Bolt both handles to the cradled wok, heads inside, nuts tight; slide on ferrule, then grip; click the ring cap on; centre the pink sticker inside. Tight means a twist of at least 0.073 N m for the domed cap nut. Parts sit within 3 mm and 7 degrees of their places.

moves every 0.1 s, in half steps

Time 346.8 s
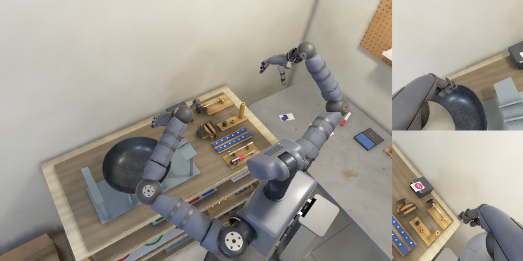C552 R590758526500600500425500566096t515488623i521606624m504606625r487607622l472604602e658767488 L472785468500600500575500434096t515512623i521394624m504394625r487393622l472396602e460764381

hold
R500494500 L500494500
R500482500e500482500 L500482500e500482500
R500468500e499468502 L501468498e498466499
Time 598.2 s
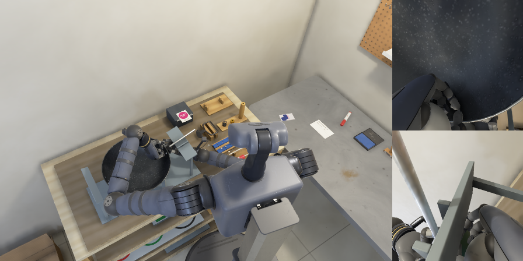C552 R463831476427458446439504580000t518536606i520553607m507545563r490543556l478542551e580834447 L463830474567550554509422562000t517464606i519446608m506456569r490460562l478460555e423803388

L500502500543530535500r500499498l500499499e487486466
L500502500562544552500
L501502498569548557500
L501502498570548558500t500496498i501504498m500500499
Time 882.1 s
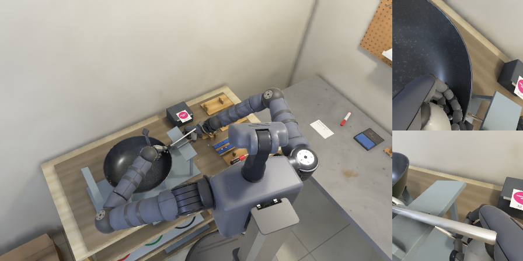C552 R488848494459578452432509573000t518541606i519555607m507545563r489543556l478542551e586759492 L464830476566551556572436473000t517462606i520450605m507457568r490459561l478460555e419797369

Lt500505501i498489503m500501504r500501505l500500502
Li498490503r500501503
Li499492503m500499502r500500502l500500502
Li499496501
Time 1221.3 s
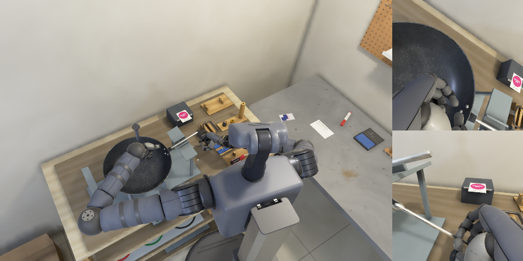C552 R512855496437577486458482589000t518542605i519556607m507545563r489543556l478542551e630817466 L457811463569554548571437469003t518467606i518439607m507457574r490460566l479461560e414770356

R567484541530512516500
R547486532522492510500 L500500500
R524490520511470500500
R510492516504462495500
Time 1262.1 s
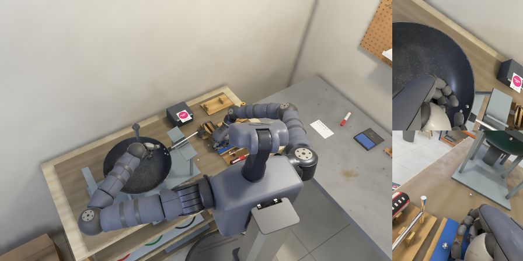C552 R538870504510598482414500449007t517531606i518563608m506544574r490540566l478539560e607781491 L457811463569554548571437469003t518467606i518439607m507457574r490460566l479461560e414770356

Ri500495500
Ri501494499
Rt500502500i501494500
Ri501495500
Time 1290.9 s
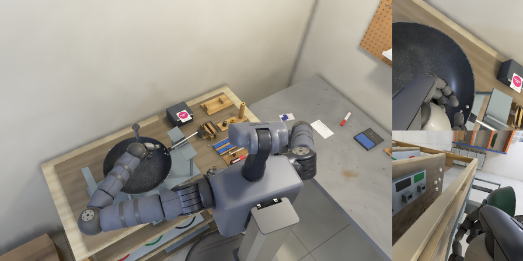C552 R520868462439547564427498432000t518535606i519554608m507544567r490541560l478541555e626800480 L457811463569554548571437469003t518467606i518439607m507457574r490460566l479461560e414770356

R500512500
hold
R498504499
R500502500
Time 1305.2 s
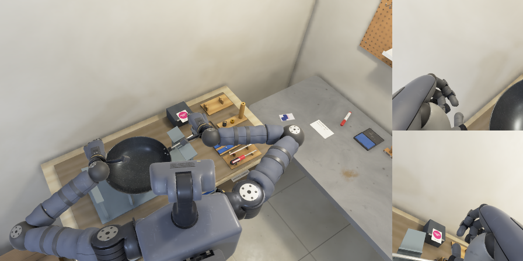C552 R494787474485591539466458584005t518533607i518562608m506544574r490540566l479539559e593752434 L401787437485591539534542416004t518467606i518439607m507457574r490460566l479461560e360774346

L502500501 B500499551
B500499545
R503500499 B500499539
B500499532
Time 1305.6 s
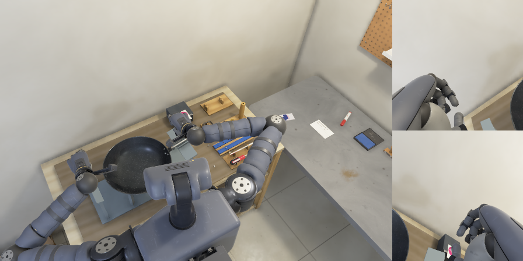C552 R476787472480591537456458579005t518533607i518562608m506544574r490540566l479539559e578752447 L388787423479591537545542421004t518467606i518439607m507457574r490460566l479461560e359774326

R502500501 L502500501 B500499525
B501499518
R504500502 L504500502 B501499511
R504500502
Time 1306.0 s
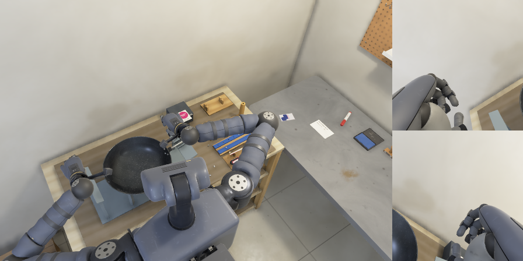C552 R469787472478591536452458577005t518533607i518562608m506544574r490540566l479539559e572752451 L384787418478591536548542423004t518467606i518439607m507457574r490460566l479461560e360774319

hold
L500498500
hold
hold
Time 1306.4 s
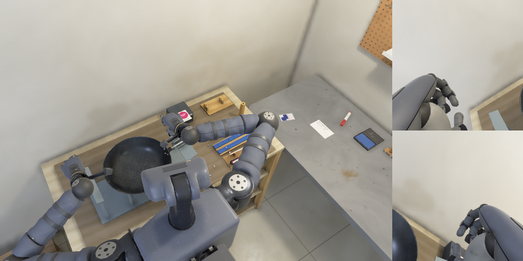C552 R469787471478591536452458577005t518533607i518562608m506544574r490540566l479539559e572752451 L384787419478591536548542423004t518467606i518439607m507457574r490460566l479461560e360774319

R503500503t500499500 B500500500
R518506515499498493500t500498500i500501500
R538512528497494488500
R561524545497492481500i500501499
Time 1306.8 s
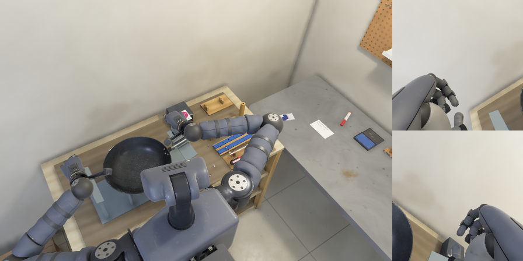C552 R475789476483592534447462576007t518531607i518563608m506544574r490540566l479539559e576752449 L384787419478591536548542423004t518467606i518439607m507457574r490460566l479461560e360774319

R578534559497490477500
R581548563496490474500
R577558559496490474500
R568568553497490477500
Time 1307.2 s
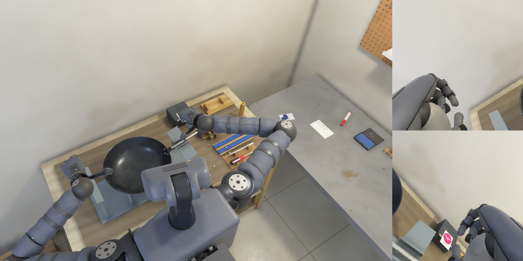C552 R493800489499595531436475572007t518531607i518563608m506544574r490540566l479539559e587753441 L385787419478591536548542423004t518467606i518439607m507457574r490460566l479461560e360774319

R563578550499492478500
R560586547500492480500
R557590543499492482500e506504496
R553592539501492483500
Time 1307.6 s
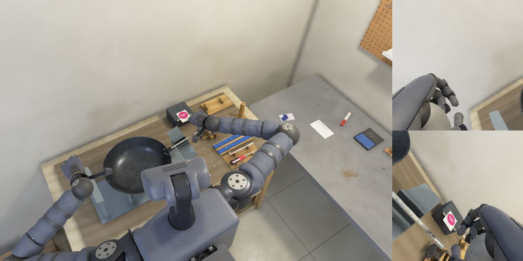C552 R506819499511594531428486568007t518531607i518563608m506544574r490540566l479539559e591755438 L384787419478591536548542423004t518467606i518439607m507457574r490460566l479461560e360774319

R549592537501494483500
R546598534500494485500
R545598536500494485500
R546600534500494485500
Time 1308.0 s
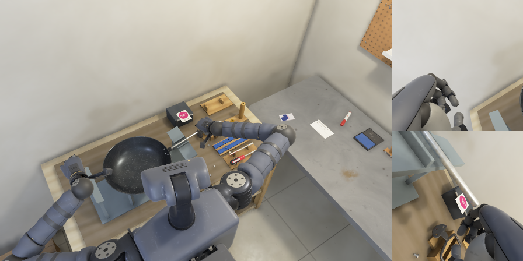C552 R516840507521593532424495565007t518531607i518563608m506544574r490540566l479539559e588759440 L384787419478591536548542423004t518467606i518439607m507457574r490460566l479461560e360774319

R542598532502494486500
R533588524500496489500
R521576516501498494500
R510562507e474524514
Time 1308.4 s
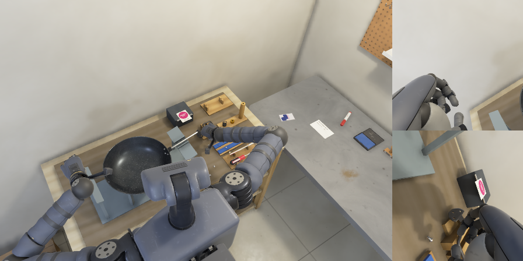C552 R523859512526591533422500563007t518531607i518563608m506544574r490540566l479539559e582765444 L384787419478591536548542423004t518467606i518439607m507457574r490460566l479461560e360774319

R502552501501500498500e478524510
R498540499e485524504
R501530498e490518502
R500514500
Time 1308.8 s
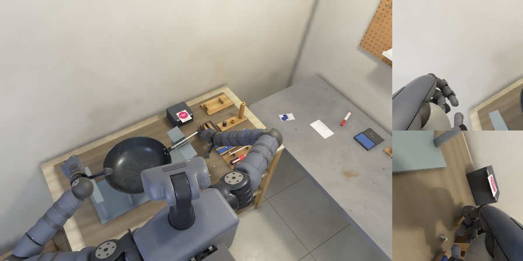C552 R523867512527591533422500563007t518531607i518563608m506544574r490540566l479539559e579770445 L384787419478591536548542423004t518467606i518439607m507457574r490460566l479461560e360774319

hold
hold
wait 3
R500498500
R499498502
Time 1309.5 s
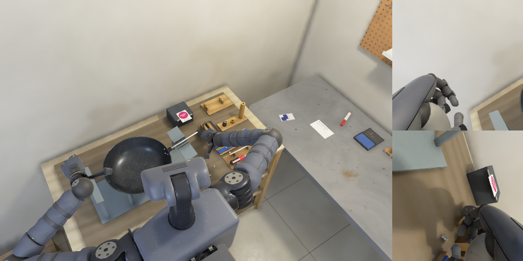C552 R523867512527591533422500563007t518531607i518563608m506544574r490540566l479539559e578770445 L384787419478591536548542423004t518467606i518439607m507457574r490460566l479461560e360774319

hold
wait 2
R500502500
R501506498
R499512497
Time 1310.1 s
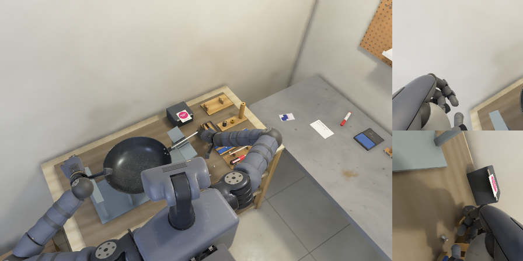C552 R523868512527591533422500563007t518531607i518563608m506544574r490540566l479539559e578771445 L384787419478591536548542423004t518467606i518439607m507457574r490460566l479461560e360774319

R499516497
R500514500
R501514498
R503516499
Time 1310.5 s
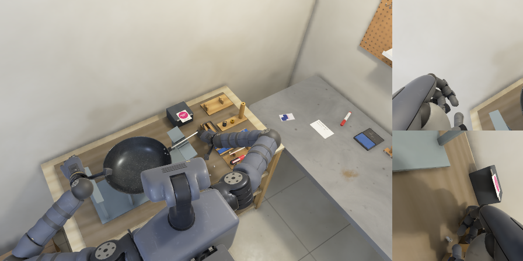C552 R523869511527591533422500563006t516532606i518563608m506544574r490540566l479539559e577772446 L384787418478591536548543423004t518467606i518439607m507457574r490460566l479461560e360774319

R504518502
R505518502t502498501
Rt502498502
R509516504
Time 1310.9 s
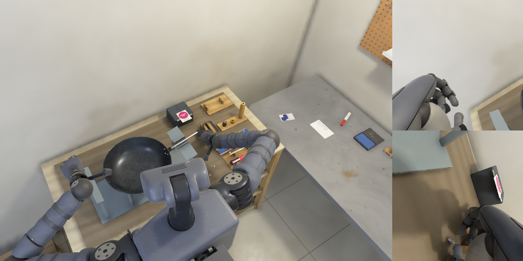C552 R522870511527591533422501563006t516532605i518563608m506544574r490540566l479539559e576773446 L384787418478590536548543423004t518467606i518439607m507457574r490460566l479461560e360774319

R509516504t503497502
Rt503497502
hold
Rt503499502
R510514502t502502500i500498499m500500498r500500499l500500499
R510512502501500503500m500500497r500500497l500500498
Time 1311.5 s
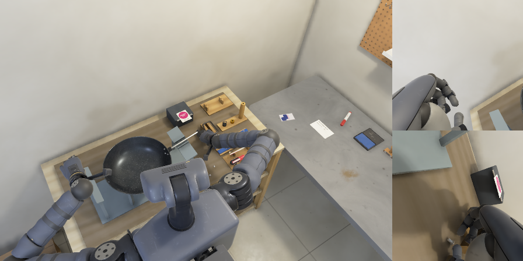C552 R522870511527591532422501563006t516532606i518563607m506544574r490540566l479539559e576773446 L384787418478591536548543423004t518467606i518439607m507457574r490460566l479461560e360774319

R510508502502502501500m500500497l500500497
R507504503504504500500i500499500m500500497r500500497
R505504502508512497500t501500501i500499500m500500497r500501498l500500498
R504506500510518493500t501499501i500500501m500500503r500500502l501499503
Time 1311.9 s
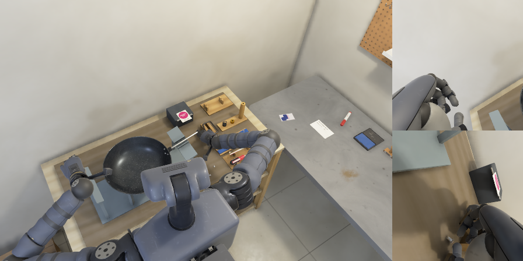C552 R523870511530589534425500566003t517534605i518561607m506544570r490540562l478540556e577773445 L384787418478591536548542423004t518467606i518439607m507457574r490460566l479461560e360774319

R502506496510520493500t500498502m500499504r500499503l501499503
R500506496510520493500i500501501
R502506496510518493500t501498501m500500502r500500502l500500501
R501502498507514494500
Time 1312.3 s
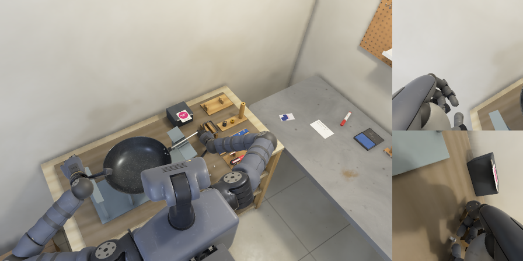C552 R523871510539585534435499576005t518532607i518562608m506543574r491540565l479539559e574777446 L384787419478591536548542423004t518467606i518439607m507457574r490460566l479461560e360774319

hold
Rt499500500
R500500500
hold
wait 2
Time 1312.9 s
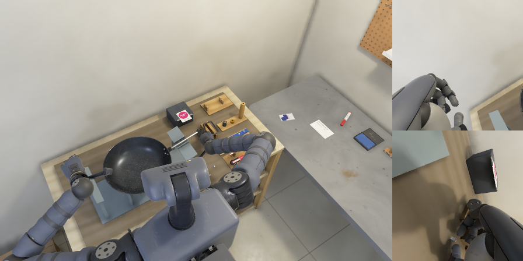C552 R523871510542584534438499578005t517532607i518562608m506543574r491540566l479539559e573778446 L384787419478591536548542423004t518467606i518439607m507457574r490460566l479461560e360774319

R496502498498500505500
R495502496495498511500
R497504497496498509500
R499504497
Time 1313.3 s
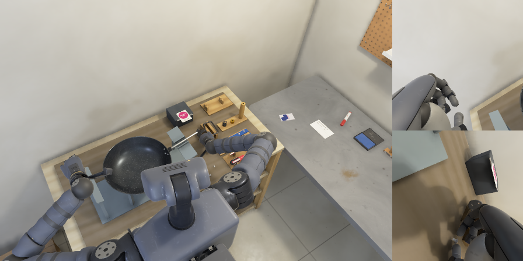C552 R522871510537587532437498578005t517532607i518562608m506543574r491540566l479539559e574777445 L384787419478591536548542423004t518467606i518439607m507457574r490460566l479461560e360774319

R498504499
R498504499
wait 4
Rt501500500
hold
hold
R501502498t500505500i500495500
